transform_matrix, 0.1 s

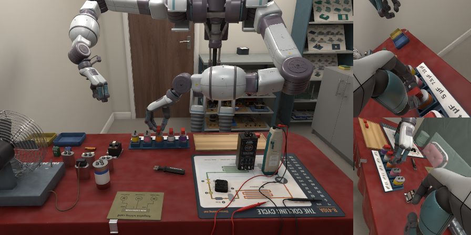R 375 -527 196, 1 -1 -100, 57 82 0, 10, tips 24 37 133, 26 80 136, 8 54 93. L 417 -225 100, 1 -1 -100, -9 100 -1, 12, tips 21 -42 153, 34 -74 154, 10 -73 154. Base. Camera 1438 65 600, -90 -18 -39, -19 98 -1
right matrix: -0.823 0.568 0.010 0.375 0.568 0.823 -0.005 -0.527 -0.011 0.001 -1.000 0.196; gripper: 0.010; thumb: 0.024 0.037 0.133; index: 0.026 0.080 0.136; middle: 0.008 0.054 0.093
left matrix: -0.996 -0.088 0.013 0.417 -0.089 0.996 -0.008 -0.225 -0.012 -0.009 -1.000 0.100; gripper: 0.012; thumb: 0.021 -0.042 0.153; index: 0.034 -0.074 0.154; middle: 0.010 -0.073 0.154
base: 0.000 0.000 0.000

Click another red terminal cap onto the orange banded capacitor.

right index: 0.026 0.079 0.136; middle: 0.008 0.054 0.092
left matrix: -0.996 -0.089 0.013 0.416 -0.089 0.996 -0.008 -0.224 -0.012 -0.009 -1.000 0.097; gripper: 0.000; thumb: 0.026 -0.074 0.139; index: 0.031 -0.059 0.148; middle: 0.007 -0.056 0.146
